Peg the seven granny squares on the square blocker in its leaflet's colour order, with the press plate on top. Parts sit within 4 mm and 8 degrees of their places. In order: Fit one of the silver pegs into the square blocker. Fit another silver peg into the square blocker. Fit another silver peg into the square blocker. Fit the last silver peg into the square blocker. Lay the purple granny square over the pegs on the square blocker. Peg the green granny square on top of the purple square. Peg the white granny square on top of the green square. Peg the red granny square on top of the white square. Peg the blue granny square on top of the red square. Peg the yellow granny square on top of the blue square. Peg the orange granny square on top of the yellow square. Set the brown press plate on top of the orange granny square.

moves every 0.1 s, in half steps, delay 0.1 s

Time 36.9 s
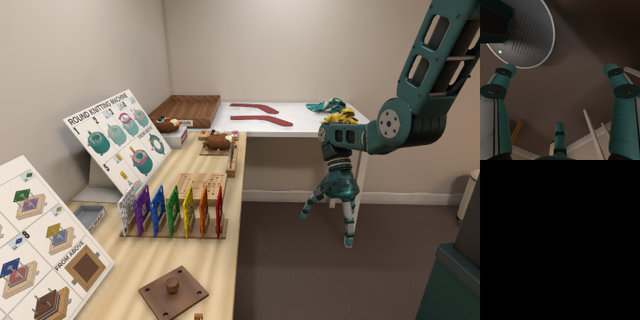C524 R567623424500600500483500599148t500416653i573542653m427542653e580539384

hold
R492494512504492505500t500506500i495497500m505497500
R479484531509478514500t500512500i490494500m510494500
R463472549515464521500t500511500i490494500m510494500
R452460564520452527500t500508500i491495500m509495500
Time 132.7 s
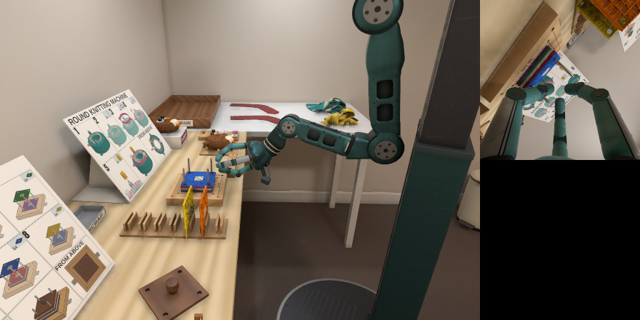C524 R486594462405525482482407469021t500481652i516509652m484509652e599574444

R494462477551446499500
R488472465551446499500t500500501
R481482458553446497500
R478490451551446497500
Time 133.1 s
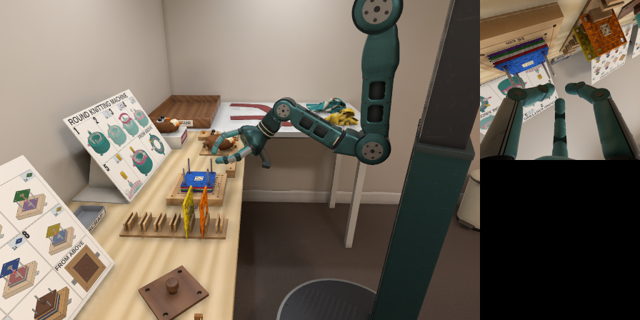C524 R485588455418538458501427432021t500481653i516509652m484509652e591576448

R476492449551446499500
R477494447551446499500
R479494448551446499500
R479494448551446497500
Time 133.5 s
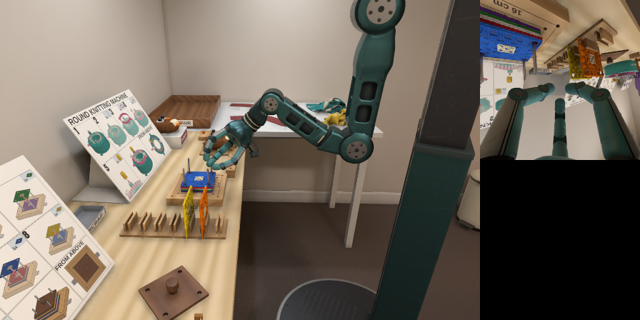C524 R481587445435555447527453416021t500481653i516509652m484509652e583576450

R477494447551446497500
R477494445551446499500
R477494443551446499500
R477494445551446499500
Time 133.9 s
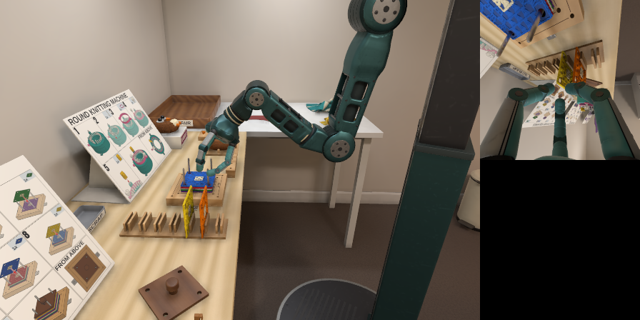C524 R476587433458576452561484422021t500481653i516509652m484509652e569575450

R477494445551446499500
R479494444551446499500
R479496444551446499500
R482500450551446499500
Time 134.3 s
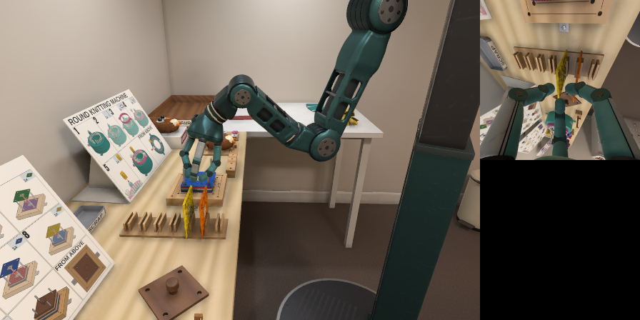C524 R472586421475592471587508451021t500481653i516509652m484509652e556572444

R485506461549448498500
R492512476543456499500
R498516489533466500500
R500510498518480499500
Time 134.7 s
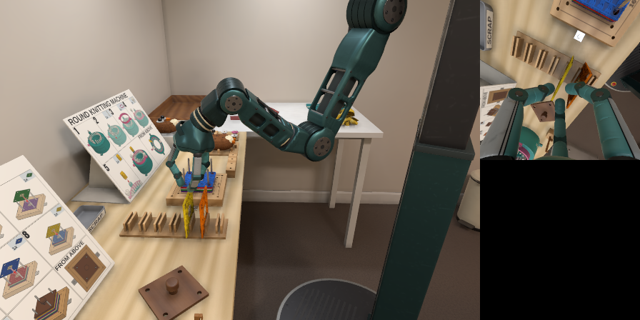C524 R470588415482598497598517489021t500481653i516509652m484509652e549568437

hold
hold
R500500500
R500502500
R500510500
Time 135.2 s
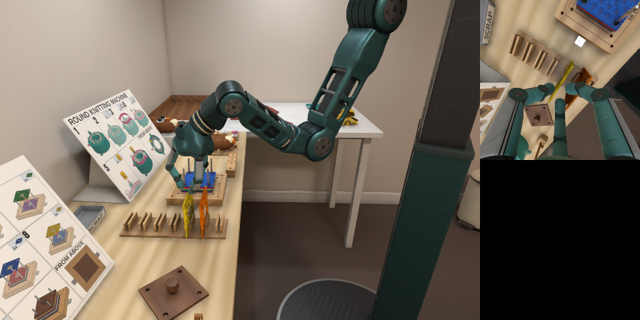C524 R470589415483599501598517496021t500481653i516509652m484509652e549568436

R500522500498502502500
R500530500
R500532500t500504500i498499500m502499500
R500526500t500506500i496498500m504498500
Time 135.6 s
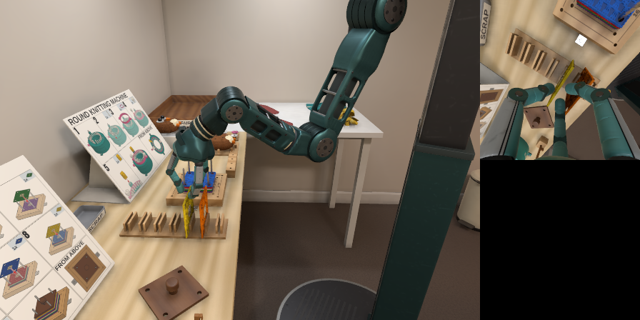C524 R470594415482598500598518495021t500481653i516509652m484509652e552569437

R500516500t500506500i496498500
R500508500t500506500i496497500m504498500
Rt500506500i496497500m504498500
Rt500500499i495497500m504497500
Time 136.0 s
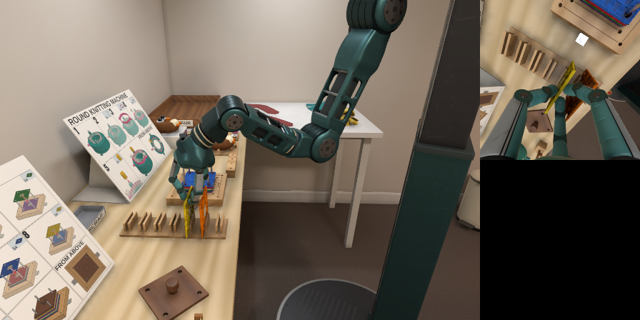C524 R469597415482598500598518495011t500487653i513507653m487507652e553570438

Ri495497500m505497500
Rt500500499i499499499m506497499
Rm506497499
Rt500507497i491495495m508495495
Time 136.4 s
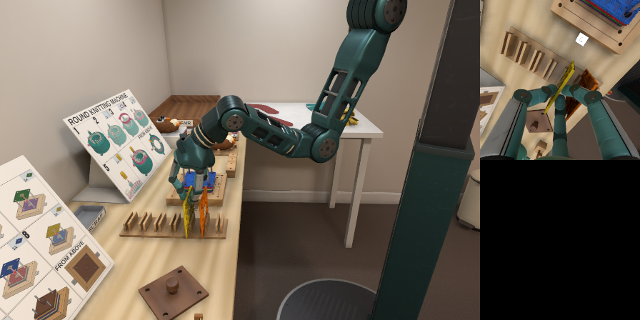C524 R470597415482598500598518495008t500486653i510506653m490505653e553570438

Rt500520489i475486483m523487482
R500498500t500530479i464479468m535480467
R500484500t500534475i464479463m536479462
R498464500
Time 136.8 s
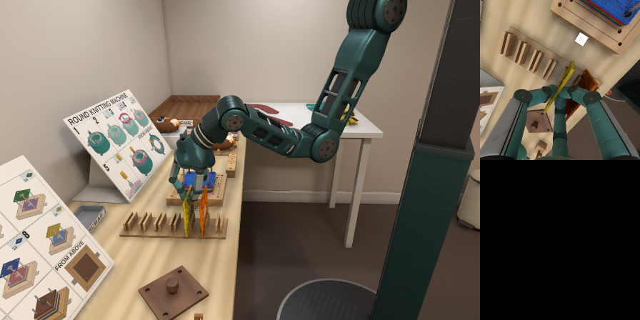C524 R470597415483599501598517495000t500487653i505503651m495503651e552570437

R496434499t500533476m535480464
R496410501i465480464
R498398502
R500400502496502499500
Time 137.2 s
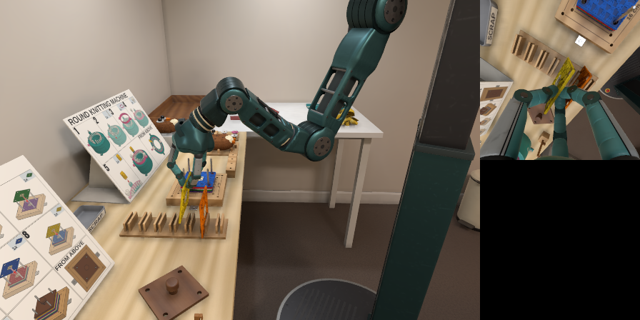C524 R470584415482598500598518495000t500488652i505503651m495503651e547567435

R503422515482518499500
R507452532465534500500
R507476542455544502500
R508490544449548501500
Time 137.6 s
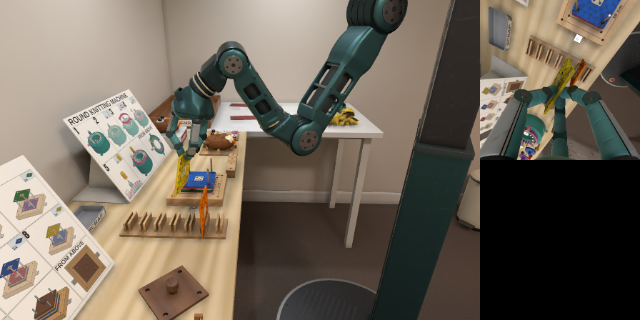C524 R470567419480597486596516475000t500488652i505503650m495503651e540564438

R509498542447550501500
R509500540449550501500
R511504541449550501500
R511506543449550501500
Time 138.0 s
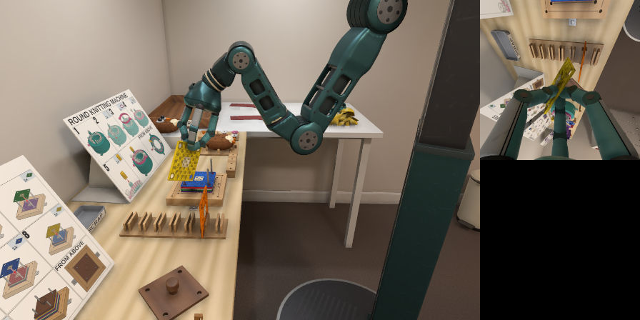C524 R472566427468586459579500439000t500488652i505503650m495503651e547568447

R509512542449550501500
R509516540449550501500
R510520538449550501500
R511522539449550501500
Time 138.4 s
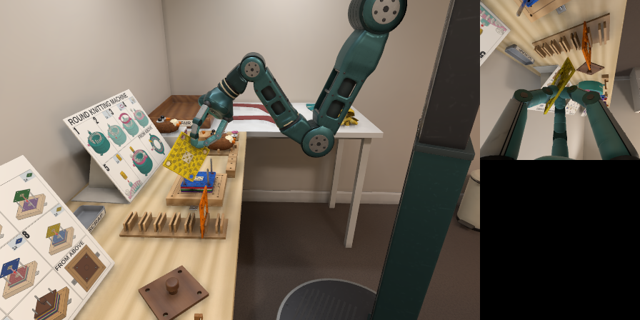C524 R473568436449566445552473419000t500488652i505503650m495503651e560573452

R511526539449550503500
R510530538449550503500
R510532536449550501500
R510534536449550501500
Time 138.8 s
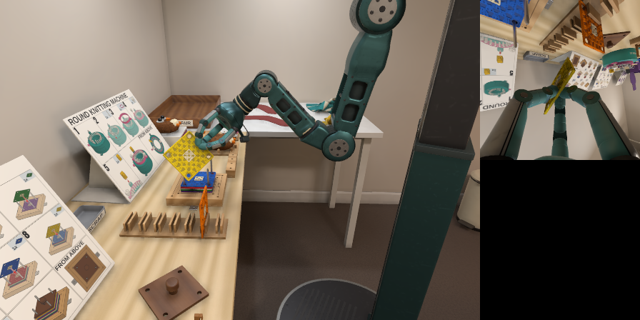C524 R475573443430546446526445420000t500488652i505503650m495503651e572576452

R510534536449550501500
R510532536449550501500
R510532536447552503500
R510530534449550503500
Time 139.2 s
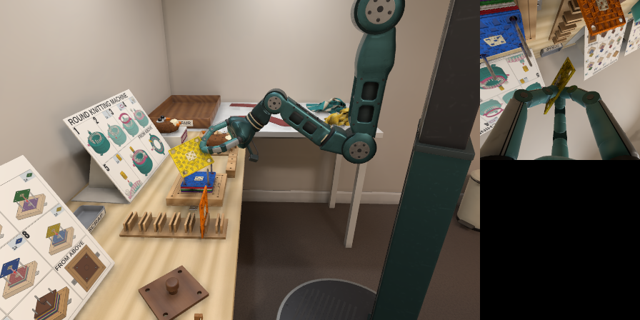C524 R477580452410525464498416446000t500488652i505503650m495503651e589576449

R508526534449550501500
R508522536449550501500
R507524532453546502500
R506526525461538501500
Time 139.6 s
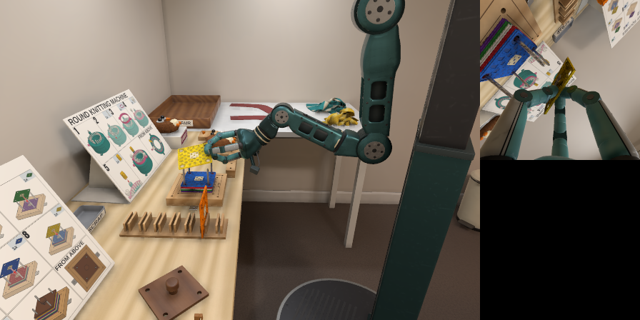C524 R478585460402515489487403480000t500488652i505503650m495503651e595575448

R503526515478522500500
R501522504
R500516500
R500510500
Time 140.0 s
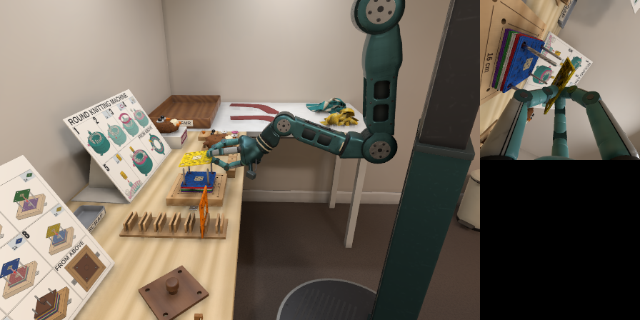C524 R479590464401514505486401501000t500488652i505503650m495503651e597575447

hold
hold
hold
R502504500497498504500
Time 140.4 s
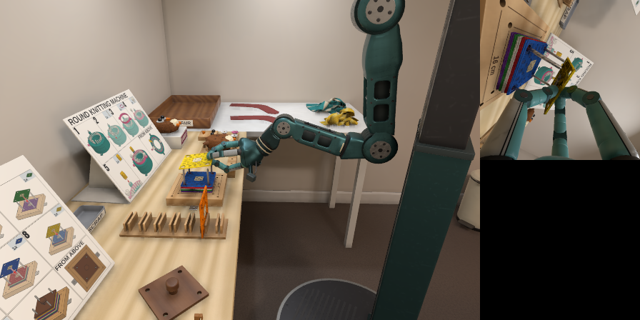C524 R479591464401514504486401500000t500488652i505503650m495503651e597575447

R502508500497498508500
R502510500
R500510500
R498508502
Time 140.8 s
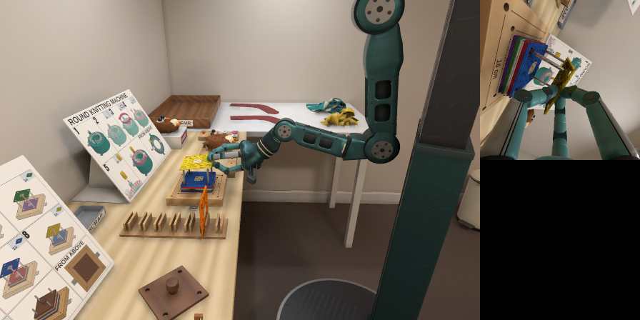C524 R479593464401511503489401502000t500488652i505503650m495503651e599575447

R496506501
R496508501
R500510500
R502508500
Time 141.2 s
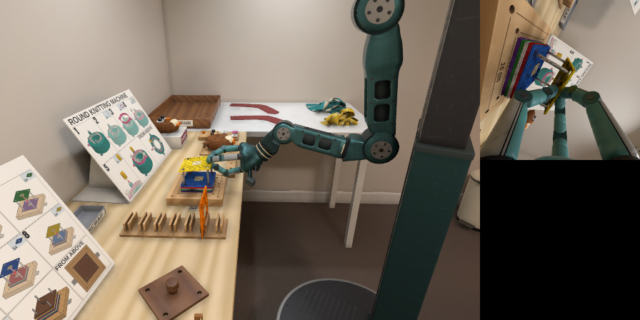C524 R479595464401511503489401502000t500488652i505503650m495503651e598575447

R502506500
hold
hold
hold
R498514500501500494500
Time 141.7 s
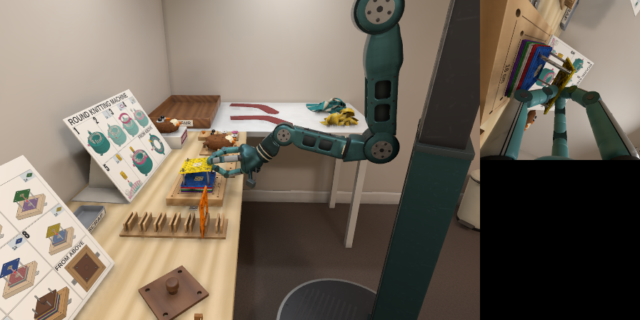C524 R479596464401511503489401502000t500488652i505503650m495503651e598575447

R498526500500500488500t500525484i472484475m528484475
R498528500500500486500t500509495i489494493m511494493
R498522500500500486500t500499500i501500500m499500500
R498512500500500490500t500499500
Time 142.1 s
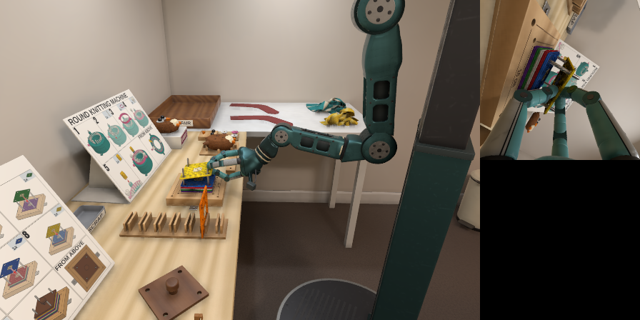C524 R479601464402519503481402501001t500487652i506503651m494503651e596575447

Rt500499500i501501500m499501500
Ri501501499m499501499
R500500500t500500499
hold
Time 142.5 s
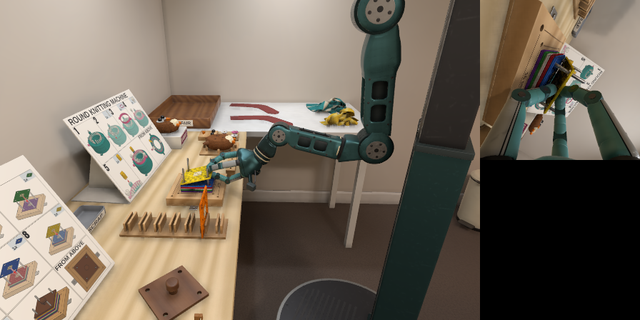C524 R478602464402522503478402502006t500484653i508504651m492505651e595575448

hold
R514502498
R527502499
R535500498
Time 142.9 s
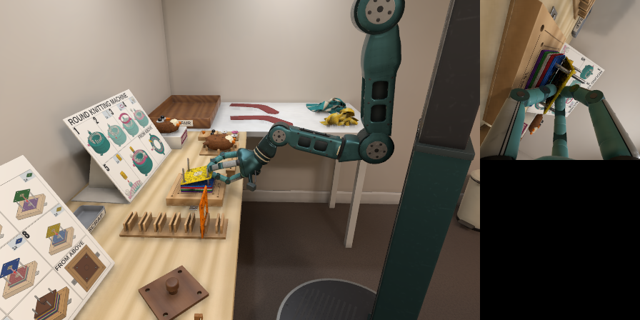C524 R479602464403522503478402502006t500484652i508505650m492505651e596575447

R533498500502498500500t500497500i504502501m496502501
R522484502514486500500t500496500i507504501m493504501
R510468502526472501500t500497500i507504501m493504501
R504456499539460499500i505503501m495503501
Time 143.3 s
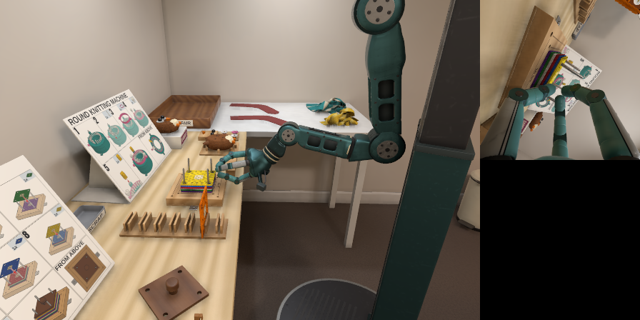C524 R486601463402522500478402497013t500482652i511506651m489507651e602574445

R503450496547452498500
R502454488551448499500
R500462478553446499500
R494474464551446499500
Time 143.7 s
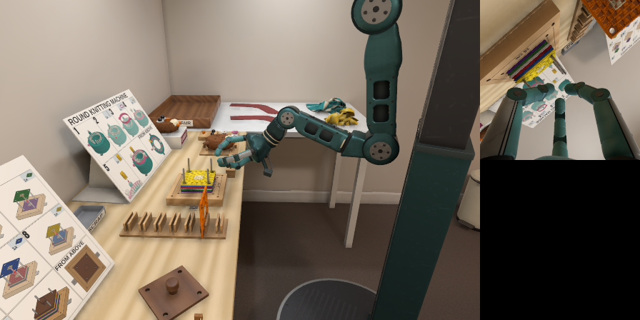C524 R487590461408529472487412454021t500481652i516509652m484509652e596575445

R492484456551446499500
R490492452553446497500
R489492449553446499500
R487494447551446499500
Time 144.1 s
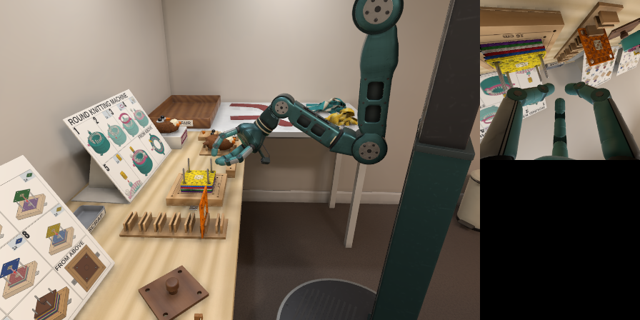C524 R486588451425545452511437423021t500481652i516509652m484509652e589576449

R487494445551446499500
R489494445551446497500
R489492445551446499500
R487494445551446499500
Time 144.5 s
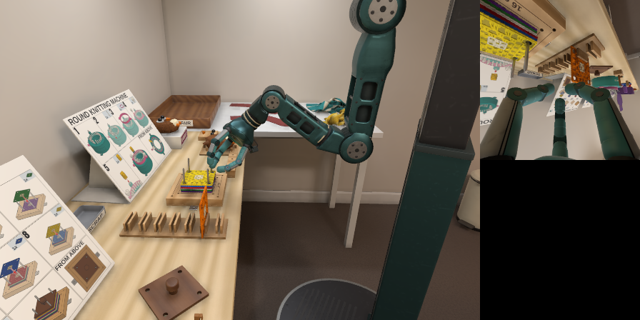C524 R484587440444564447540465415021t500481652i516509652m484509652e581576451

R487494445551446499500
R490494443551446497500
R490494443551446499500
R490494443551446499500
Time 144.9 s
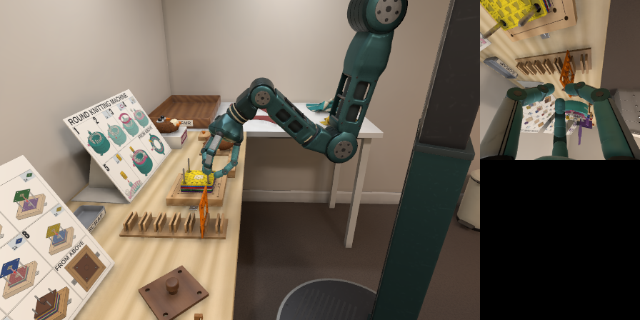C524 R482586427467586460575498434021t500481652i516509652m484509652e565574447

R490494443549446498500
R491500448551446499500
R493506458549448498500
R496512475541456499500
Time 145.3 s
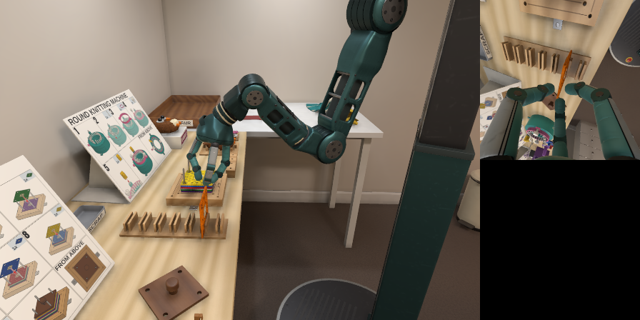C524 R480586417479596482593514467021t500481652i516509652m484509652e558572441

R499516492533466500500
R500510498518480499500
hold
hold
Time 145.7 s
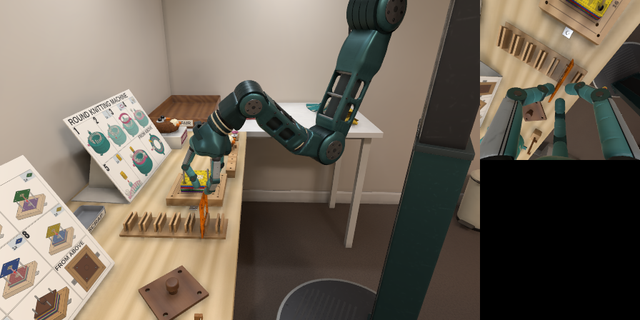C524 R480589414483598501598517495021t500481652i516509652m484509652e557571438

hold
R500512502
R500524502
R500530502
